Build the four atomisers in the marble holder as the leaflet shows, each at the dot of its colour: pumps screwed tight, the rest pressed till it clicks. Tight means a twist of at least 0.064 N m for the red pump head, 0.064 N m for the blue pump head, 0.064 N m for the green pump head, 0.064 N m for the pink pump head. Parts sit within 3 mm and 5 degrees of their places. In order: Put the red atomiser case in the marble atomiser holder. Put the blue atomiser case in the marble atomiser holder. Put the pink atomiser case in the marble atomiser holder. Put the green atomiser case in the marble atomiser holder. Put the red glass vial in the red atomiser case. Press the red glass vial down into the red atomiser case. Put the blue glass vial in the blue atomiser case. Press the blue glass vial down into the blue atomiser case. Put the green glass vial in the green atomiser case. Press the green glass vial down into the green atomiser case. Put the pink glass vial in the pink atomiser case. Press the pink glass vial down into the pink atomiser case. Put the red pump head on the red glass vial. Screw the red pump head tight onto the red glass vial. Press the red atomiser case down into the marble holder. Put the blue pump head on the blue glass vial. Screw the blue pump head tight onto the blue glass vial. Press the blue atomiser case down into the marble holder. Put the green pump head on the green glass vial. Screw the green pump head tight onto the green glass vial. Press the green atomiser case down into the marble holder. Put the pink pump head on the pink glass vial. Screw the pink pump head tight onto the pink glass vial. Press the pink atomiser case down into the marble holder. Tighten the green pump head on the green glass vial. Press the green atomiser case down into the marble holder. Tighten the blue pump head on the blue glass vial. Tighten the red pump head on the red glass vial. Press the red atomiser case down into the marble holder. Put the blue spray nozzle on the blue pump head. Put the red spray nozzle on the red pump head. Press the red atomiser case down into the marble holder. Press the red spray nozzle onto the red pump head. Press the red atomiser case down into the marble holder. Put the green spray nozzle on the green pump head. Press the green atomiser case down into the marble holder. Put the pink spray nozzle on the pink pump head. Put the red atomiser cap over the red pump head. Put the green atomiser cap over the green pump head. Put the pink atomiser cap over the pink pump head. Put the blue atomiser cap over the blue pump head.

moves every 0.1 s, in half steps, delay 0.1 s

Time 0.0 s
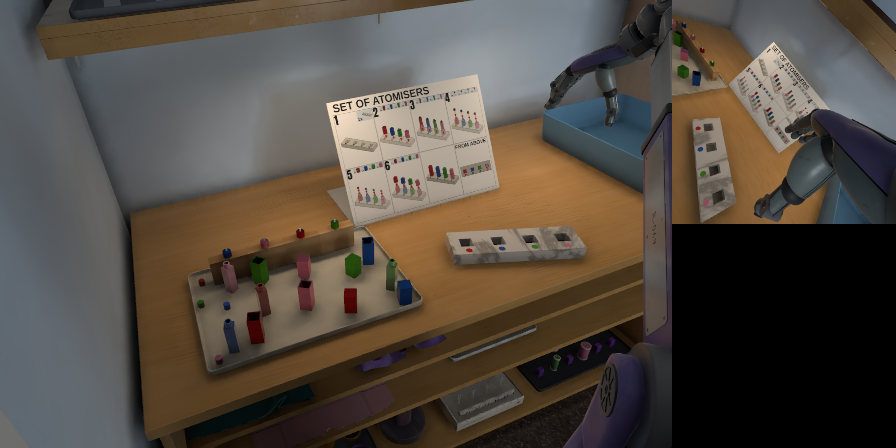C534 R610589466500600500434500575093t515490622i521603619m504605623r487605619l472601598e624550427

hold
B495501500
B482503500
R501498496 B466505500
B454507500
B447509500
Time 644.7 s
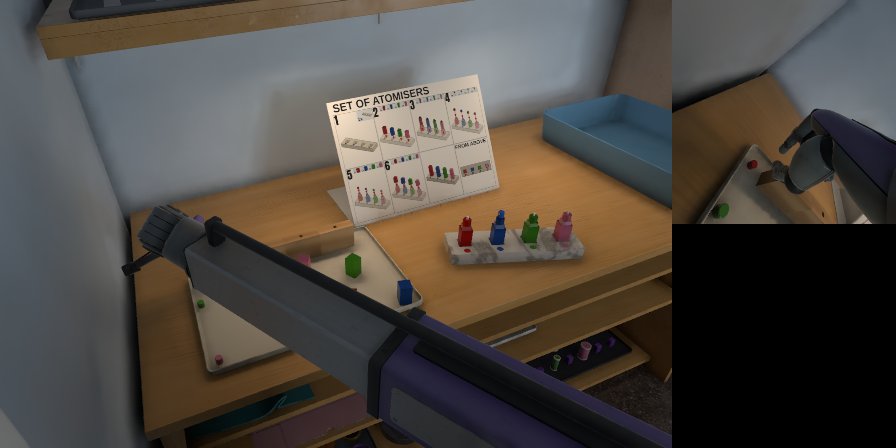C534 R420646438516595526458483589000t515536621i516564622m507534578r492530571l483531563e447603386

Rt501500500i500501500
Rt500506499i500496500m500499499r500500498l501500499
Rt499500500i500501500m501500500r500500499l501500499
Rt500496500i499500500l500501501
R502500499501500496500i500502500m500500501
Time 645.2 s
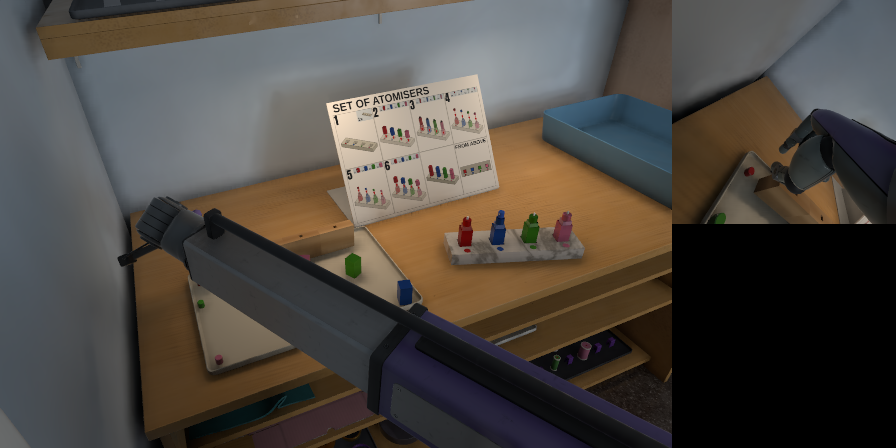C534 R419643439512596525460482590001t515534621i515565623m506536586r491531578l482532570e447600387

R503508497502498492500
R503526497502498492500
R504540499t500499500
R504542501501500498500
R502532501
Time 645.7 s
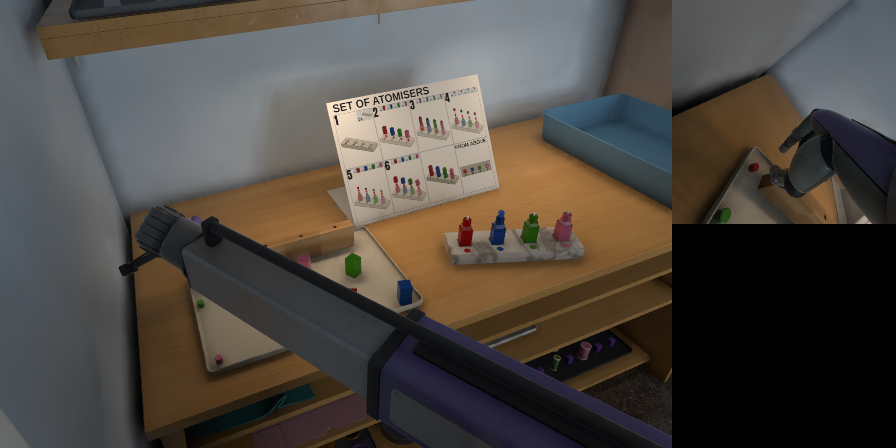C534 R419647438516595526458483589007t515529622i515566623m506536587r491532578l481532570e446604387

hold
R502502499
hold
hold
R502510501
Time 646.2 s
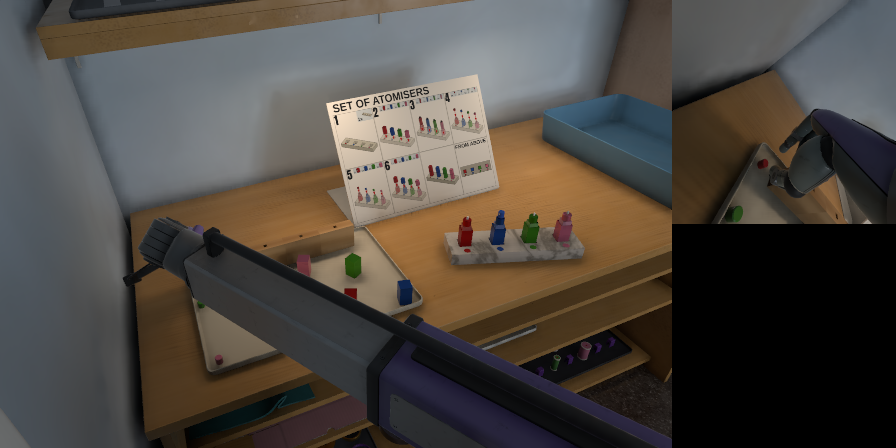C534 R419652438516595526458483589008t515529622i515566623m506536587r491532578l481532570e446608386

R502522501
R502530501
R502528501
R502520501
R502514501
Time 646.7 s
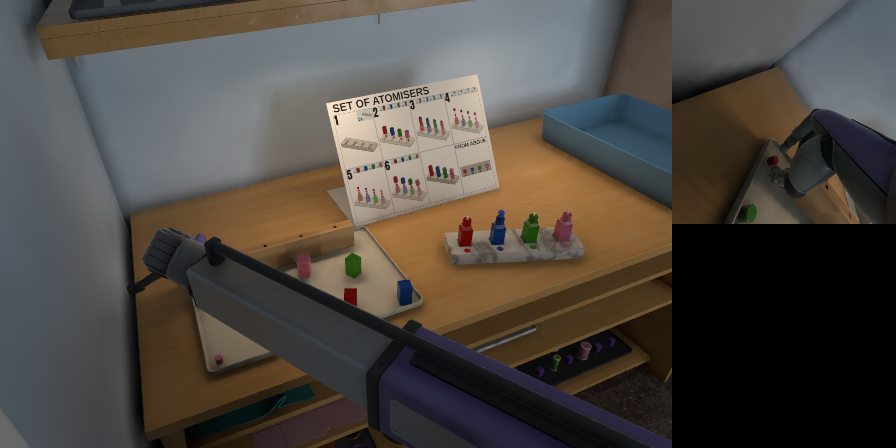C534 R419657438516595526458483589008t515529622i515566623m506536587r491532578l481532570e446613387

R504508499
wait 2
Rt500499501
Rt500498501
R502494501
R502482501t500498501
R504464501t500498501
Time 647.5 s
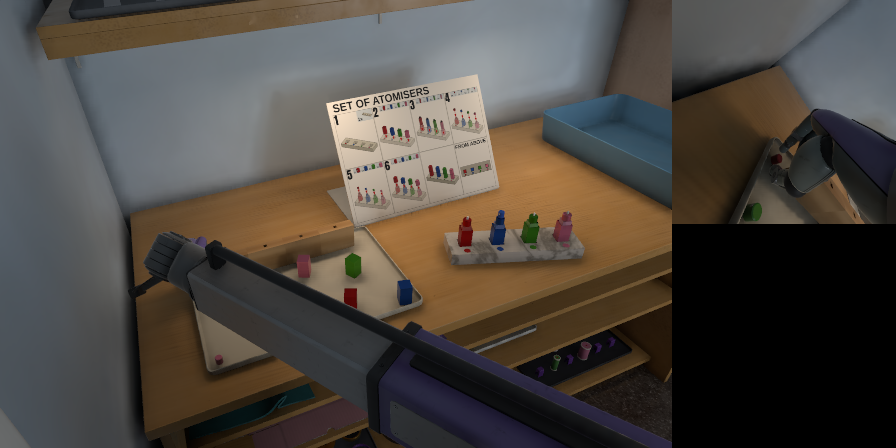C534 R419659438516595526458483589007t515530621i515566623m506536587r491532578l481532570e446614387

R504448501
R504444501t500501500
R502454501
R502470501
hold
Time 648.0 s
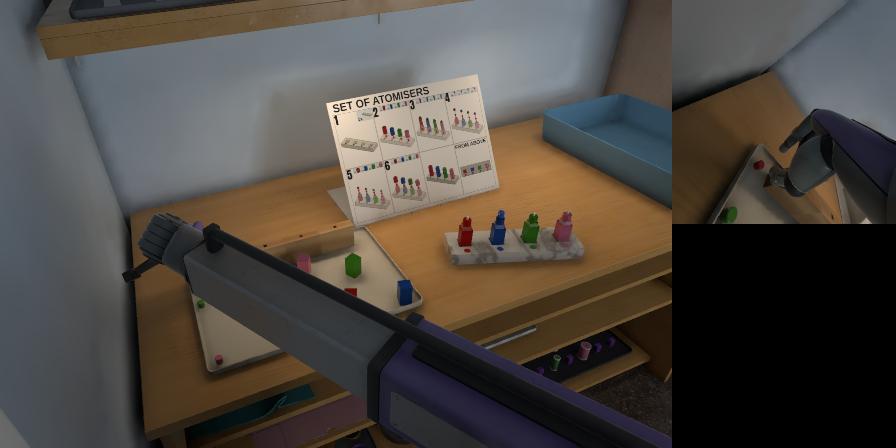C534 R419650439516595526458483589008t515528622i515567623m506536587r491532578l481532570e446606387

hold
hold
R502512499
R502526499
R502538499
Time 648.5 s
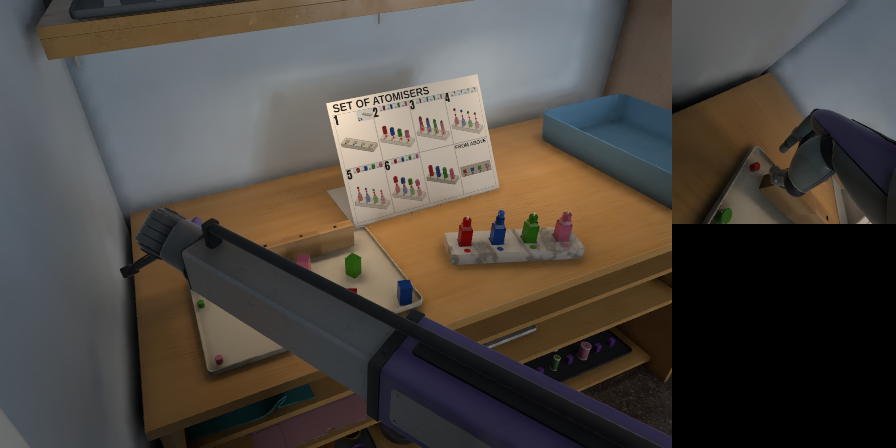C534 R419648439516595526458483589008t515529622i515567623m506536587r491532578l481532570e446605387

R502538499
R502534499
R502528499
R502520501
R502514501
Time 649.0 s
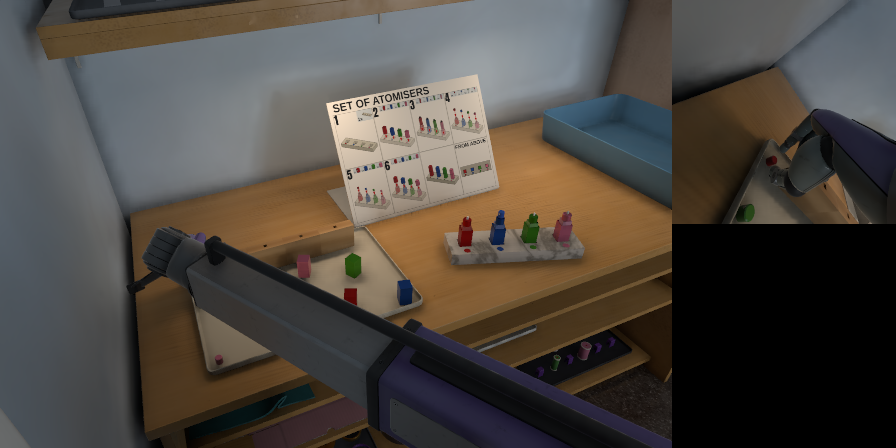C534 R419657438516595526458483589008t515529622i515567623m506536587r491532578l481532570e446613387

R502508501
hold
Rt501499500
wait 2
R504488501
R504474501t502498501
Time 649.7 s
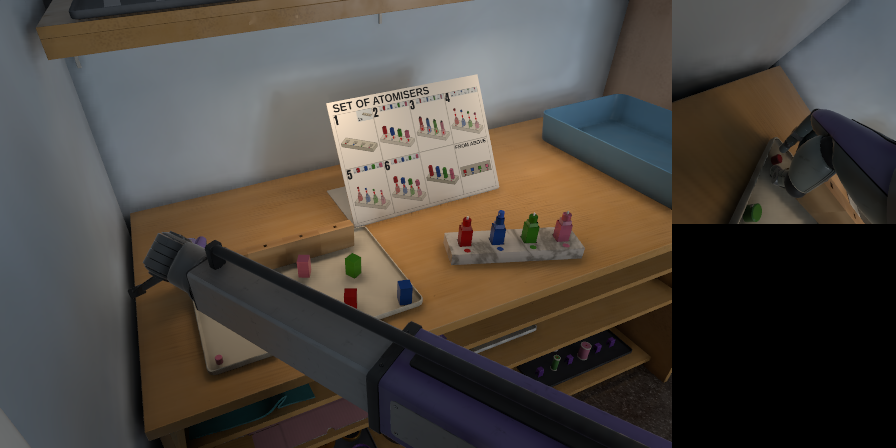C534 R419659438516595526458483589007t514530621i515567623m506536587r491532578l481532570e446615387

R504454501
R504446501t500500501
R504448501t500501500
R502462499
R502478499
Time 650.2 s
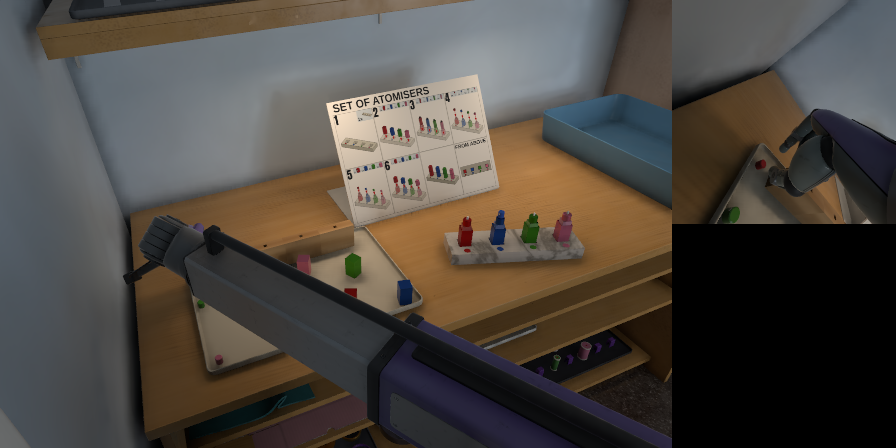C534 R419651439516595526458483589009t516528623i515567623m506536587r491532578l481532570e446607387

hold
Rt499500500
R502498501
hold
R502504501
R502518499
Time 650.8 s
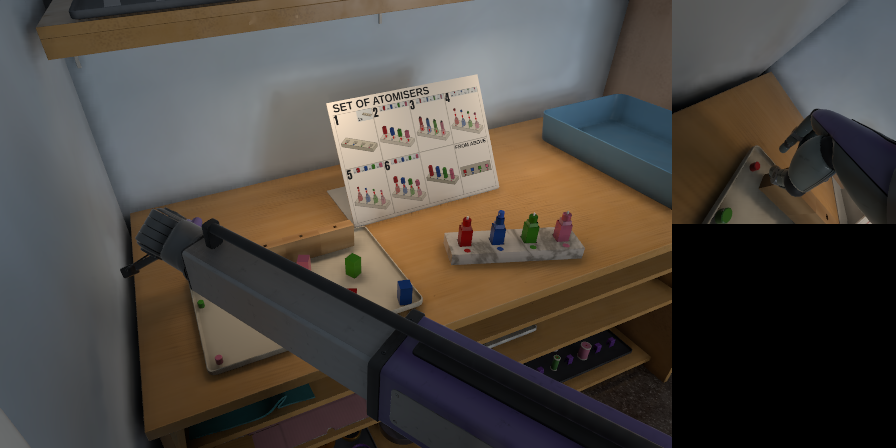C534 R419648439516595526458483589008t515529622i515567623m506536587r491532578l481532570e446605387

R501532498
R501538498
R502534501
R502530501
R502524501
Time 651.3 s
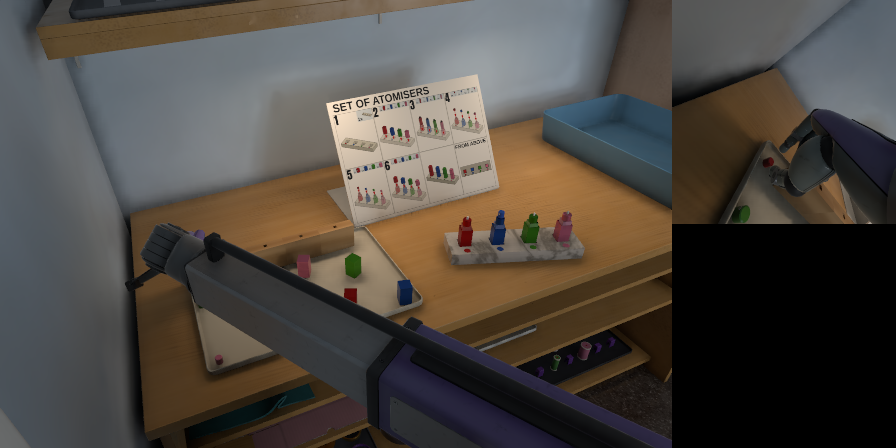C534 R419656439516595526458483589008t515529622i515567623m506536587r491532578l481532570e446611387

R502518499
R502512499
hold
R502502501500502500500
Rt501499500
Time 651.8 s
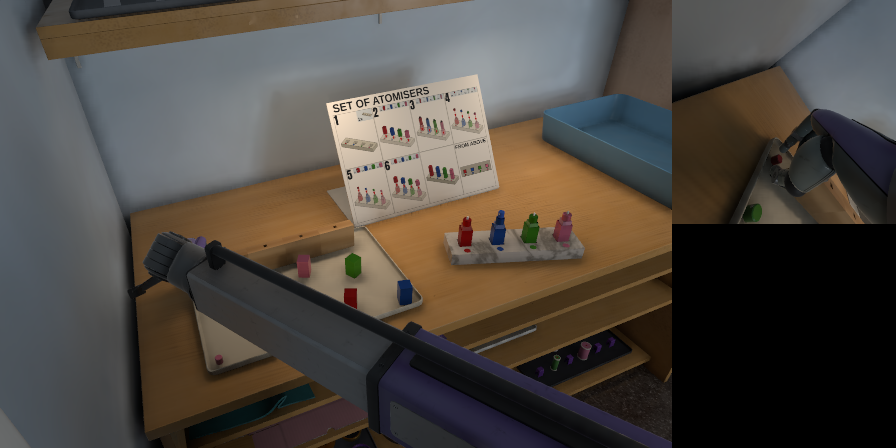C534 R419659438516595526458483589007t514530622i515567623m506536587r491532578l481532570e446614387

R504502501
R504500501
R504488501t502498500
R504474501
R504456501t501499500
R504446501t499500500
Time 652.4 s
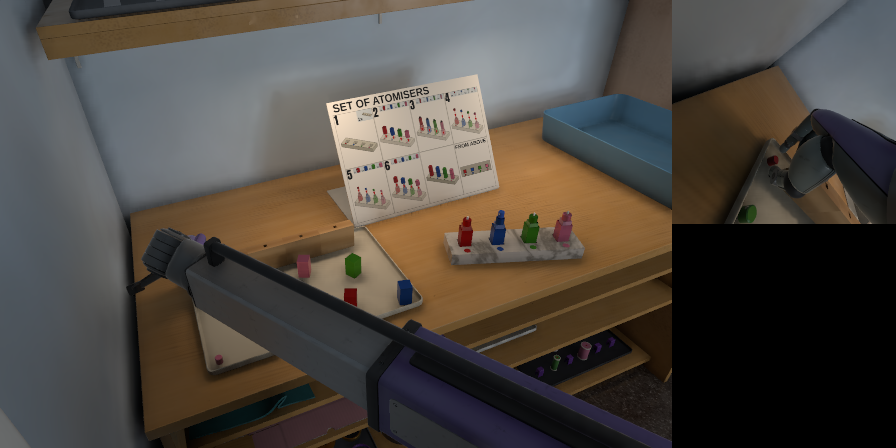C534 R419658439517595526459483590008t516528622i515567623m506536587r491532578l481532570e446613387

R504448501t499501500
R502462501
R502476501
hold
hold
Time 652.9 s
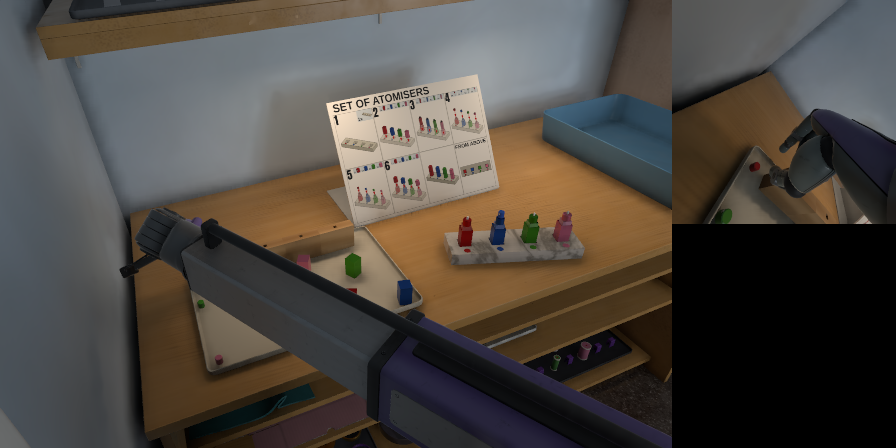C534 R419648439517595526459483590008t515529622i515567623m506536587r491532578l481532570e446605387

hold
R502514499
R501528498
R501538498501498502500
R501536498
R504534499
